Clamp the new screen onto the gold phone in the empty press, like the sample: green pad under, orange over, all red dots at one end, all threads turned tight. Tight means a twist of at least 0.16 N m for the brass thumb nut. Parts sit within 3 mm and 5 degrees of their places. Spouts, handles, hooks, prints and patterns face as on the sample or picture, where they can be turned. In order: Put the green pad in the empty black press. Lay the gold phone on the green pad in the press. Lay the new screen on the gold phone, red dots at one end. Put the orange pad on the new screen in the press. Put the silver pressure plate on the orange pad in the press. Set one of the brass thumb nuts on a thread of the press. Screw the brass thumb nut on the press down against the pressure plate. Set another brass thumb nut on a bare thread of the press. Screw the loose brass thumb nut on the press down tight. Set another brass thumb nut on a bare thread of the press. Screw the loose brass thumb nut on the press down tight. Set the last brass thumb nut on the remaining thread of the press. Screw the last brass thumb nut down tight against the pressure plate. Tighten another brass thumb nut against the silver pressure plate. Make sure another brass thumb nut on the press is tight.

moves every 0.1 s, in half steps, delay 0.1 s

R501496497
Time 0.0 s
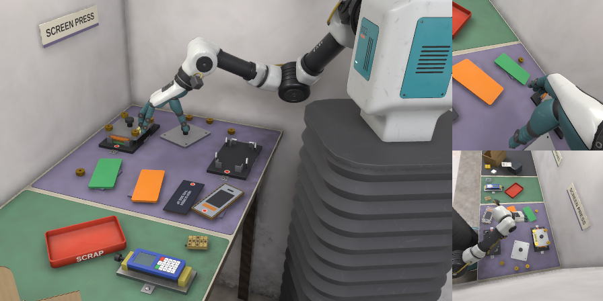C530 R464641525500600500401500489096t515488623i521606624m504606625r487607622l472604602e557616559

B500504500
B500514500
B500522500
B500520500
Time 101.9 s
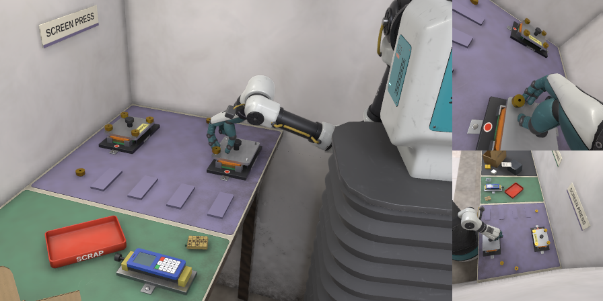C530 R503657532500600500420500560018t516532623i524564624m507565624r490540565l479539559e597632500

R440496437t502521492m499489496l501500497
R472496424t503487505i501507503m500506503r500500502l500500502
R513494439t507474509r500500502l500500502
R555498501t504472509
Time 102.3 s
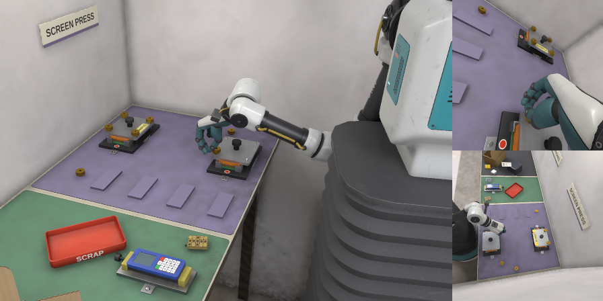C530 R498657520500600500420500560014t514535623i524563625m506564625r491540565l479539558e591634485

R562498558t502491502m500502501r500500501l500500501
R532502574t502500500
R487502549t500503499i498494499m499492498l500500501
R450496490i499495499m500498499
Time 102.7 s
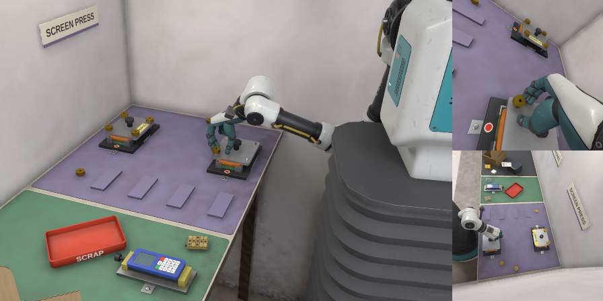C530 R503657532500600500420500560025t516526625i524567626m506566626r491540566l479539559e597632500

R440496437i500499500
R472496424t502502500
R514494448t510511500
R552500509t503504500
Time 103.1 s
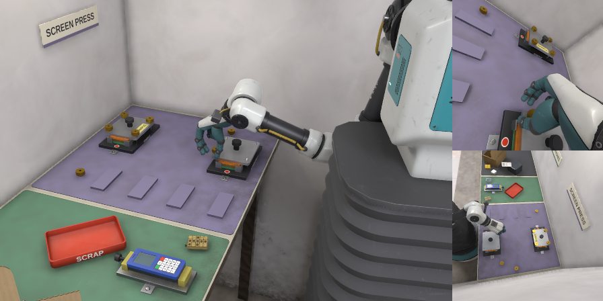C530 R497657521500600500420500560025t514526625i524566626m506565625r491540566l479539559e589634487

R562500563t501501500
R531500572t499499500
R488500547m499493499
R452496489i499497499m500499500
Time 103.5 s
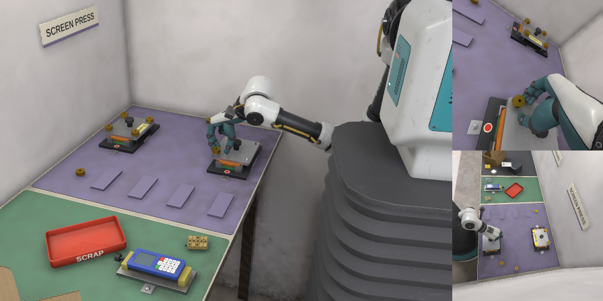C530 R503657532500600500420500560024t515528624i524567626m506566625r491540566l479539559e597632500

R440496437
R472496424
R514494448t511510500
R552500509t504504499
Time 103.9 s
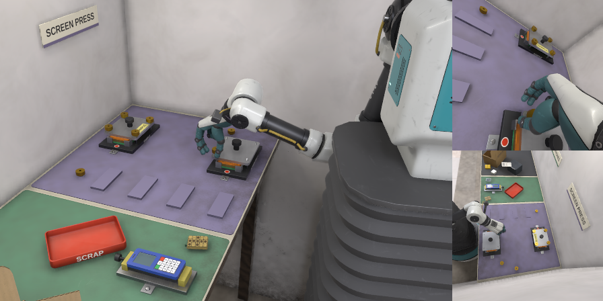C530 R497657521500600500420500560025t514526625i524566625m506566625r491540566l479539559e589634487

R561500561t501501500
R530500570
R488500547m499493498
R450496490m500499500
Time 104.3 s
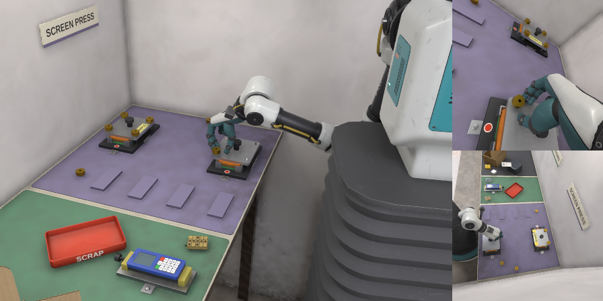C530 R504657531500600500420500560024t516527625i524567626m506566625r491540566l479539559e599633498

R440496437
R472496424
R514494448t511510500
R552500509t503504499
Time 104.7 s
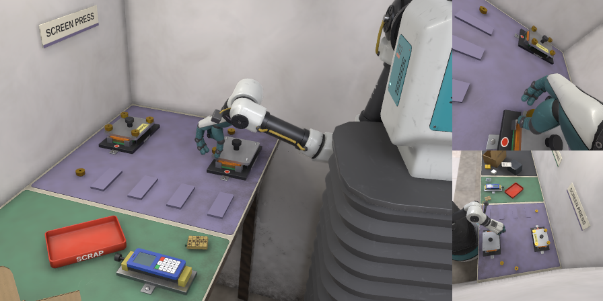C530 R497657521500600500420500560025t514526625i524566625m507566625r491540566l479539559e589634487

R561500561
R530500570t499500500
R488500547m499493498
R452496489m499498499
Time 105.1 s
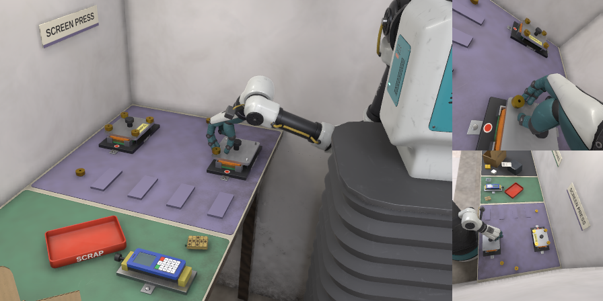C530 R503657532500600500420500560023t515528624i524566625m507566625r491540566l479539559e597632500

R440496437
R472496424m500501500
R513494446t512509499
R550500510t504504499
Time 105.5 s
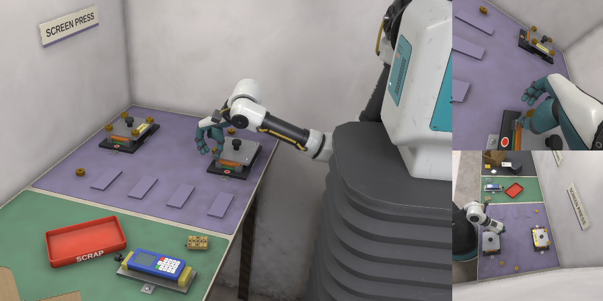C530 R498657520500600500420500560024t514527625i524566625m506566625r491540566l479539559e591634485

R563500560t501501500
R546500566m499494499
R518500538
R498496513i499495499
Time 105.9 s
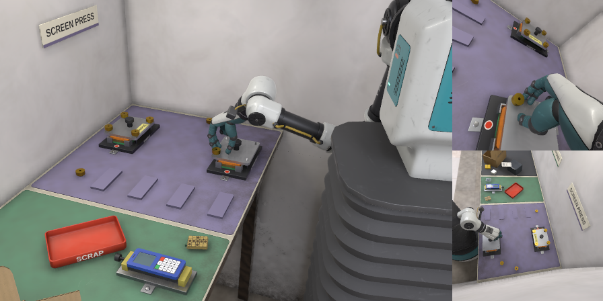C530 R506657531500600500420500560023t516528624i524567625m506566625r491540566l479539559e601633500

Ri500499500
hold
Rm500501500
hold
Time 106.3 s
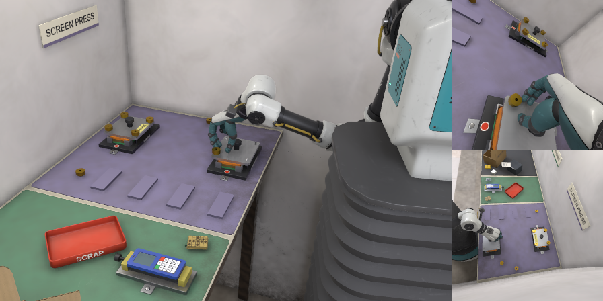C530 R506657531500600500420500560023t516528625i524566625m506565625r491540566l479539559e600633500

hold
hold
R500498500
hold
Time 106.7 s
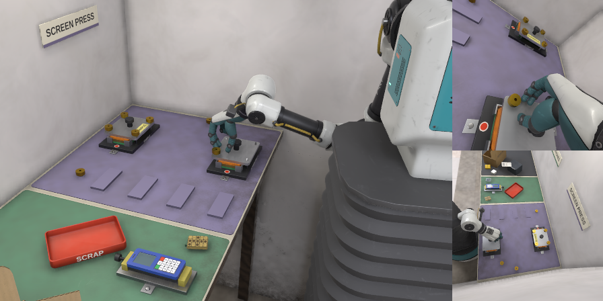C530 R506657531500600500420500560023t516528625i524566625m506566625r491540566l479539559e600632501

hold
R487496505
R468496503
R450498469
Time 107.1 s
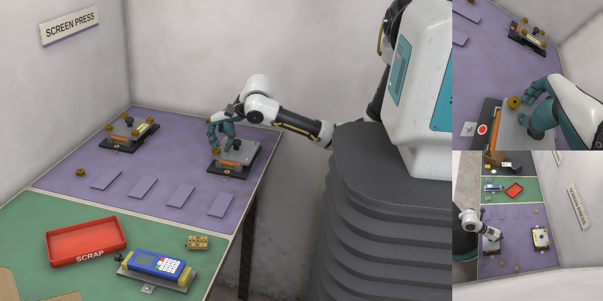C530 R503657532500600500420500560023t516528625i524566625m506566625r491540566l479539559e597632501

R447498433
R481496429
R517496451t513509500
R551500512
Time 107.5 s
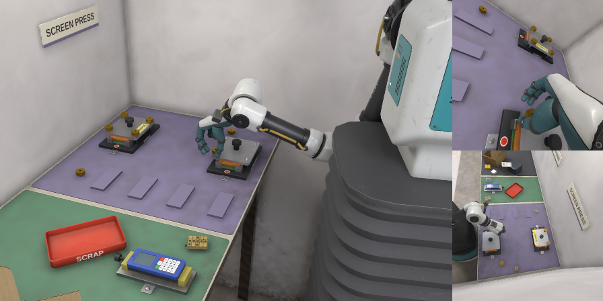C530 R498657521500600500420500560025t514526625i524566625m506566625r491540566l479539559e589634487

R558498560t500501500
R527500569m499492498
R485500544
R449494484
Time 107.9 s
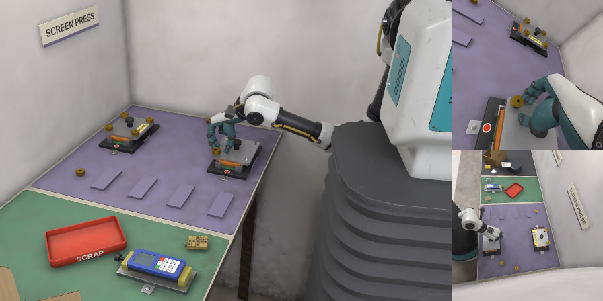C530 R503657532500600500420500560023t515528625i524566626m507566625r491540566l479539559e597632501

R439494435m499500500
R455496440m500501500
Rt513510500
hold
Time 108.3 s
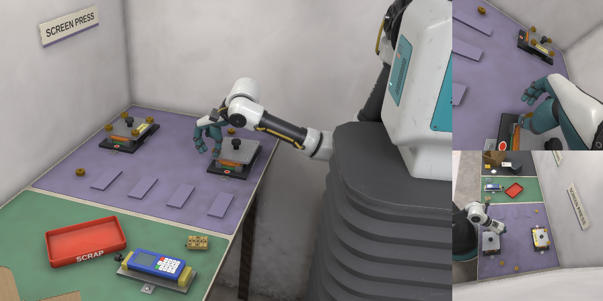C530 R494657523500600500420500560024t514527625i524566626m506566625r491540566l479539559e587633488

R502498504t501501500
hold
hold
R502496495
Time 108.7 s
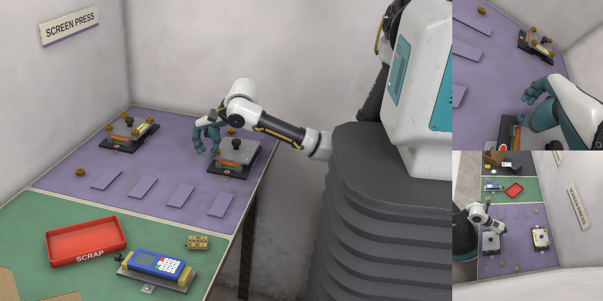C530 R494657524500600500420500560023t516528625i524566626m507566625r491540566l479539559e587633488

R502496495
R503496496
hold
hold
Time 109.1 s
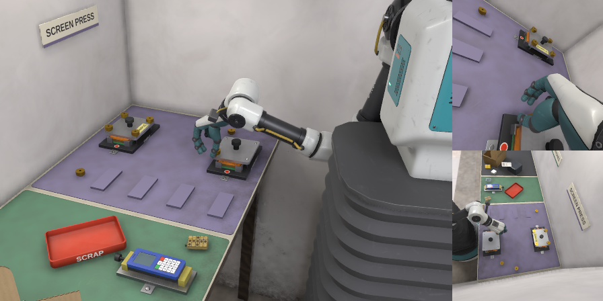C530 R495657523500600500420500560023t516528625i524566626m507566625r491540566l479539559e588633488

hold
R501482497
R497466499t499494500i500505500m500505500
R479456502500498500500t499493500i500507500m500506500
R455458505500496500500
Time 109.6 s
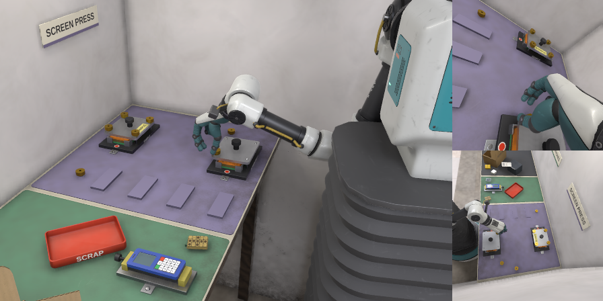C530 R494653523500600500420500560029t515525625i524568625m507569625r491540566l479539559e584633489

R436472506500494500500
R429488507502494499500
R437496508502496499500
R449500506500496500500
